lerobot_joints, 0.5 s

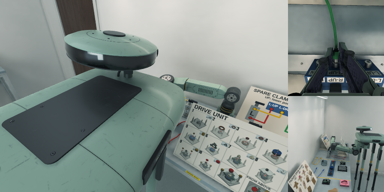R joints -9 101 82 102 77 95 91, 580 -341 52, -1 0 -100, 10 99 0, 13. Torso joints 615. Base. Camera -178 -252 681, 72 42 -55, 51 -86 2
{"j1.pos": -8.6, "j2.pos": 101.2, "j3.pos": 82.3, "j4.pos": 102.3, "j5.pos": 76.8, "j6.pos": 95.1, "j7.pos": 90.9, "grip.pos": 11, "t1.pos": 615.2, "forward.pos": 0.0, "left.pos": 0.0, "turn_left.pos": 0.0}

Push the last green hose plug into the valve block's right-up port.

{"j1.pos": -8.6, "j2.pos": 101.3, "j3.pos": 82.3, "j4.pos": 102.1, "j5.pos": 77.2, "j6.pos": 94.9, "j7.pos": 90.6, "grip.pos": 6, "t1.pos": 615.2, "forward.pos": 0.2, "left.pos": -0.1, "turn_left.pos": 0.0}
